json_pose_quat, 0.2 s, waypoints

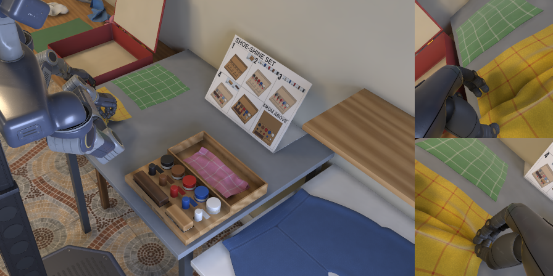R 372 257 39, 1 6 -100, 100 6 2, 0, tips 16 40 123, 24 50 125, 7 51 125, -10 43 56, -22 42 51. L 364 445 29, 3 -4 -100, -100 -7 -3, 52, tips 15 -13 124, 24 -80 125, 6 -81 125, -10 -41 66, -21 -39 60. Base. Camera -196 -1164 1290, 45 59 -67, 82 -58 4
{"right": {"position": [0.372, 0.257, 0.039], "rotation": [0.015, -0.686, -0.727, -0.024], "gripper": 0.000, "thumb": [0.016, 0.040, 0.123], "index": [0.024, 0.050, 0.125], "middle": [0.007, 0.051, 0.125], "ring": [-0.010, 0.043, 0.056], "little": [-0.022, 0.042, 0.051]}, "left": {"position": [0.364, 0.445, 0.029], "rotation": [0.004, 0.730, -0.683, 0.028], "gripper": 0.052, "thumb": [0.015, -0.013, 0.124], "index": [0.024, -0.080, 0.125], "middle": [0.006, -0.081, 0.125], "ring": [-0.010, -0.041, 0.066], "little": [-0.021, -0.039, 0.060]}, "base": [0.000, 0.000, 0.000]}

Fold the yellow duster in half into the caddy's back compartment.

{"right": {"position": [0.372, 0.256, 0.039], "thumb": [0.017, 0.055, 0.118], "index": [0.021, 0.042, 0.122], "middle": [0.006, 0.044, 0.120], "little": [-0.021, 0.041, 0.052]}, "left": {"position": [0.364, 0.445, 0.024], "thumb": [0.015, -0.012, 0.125]}}
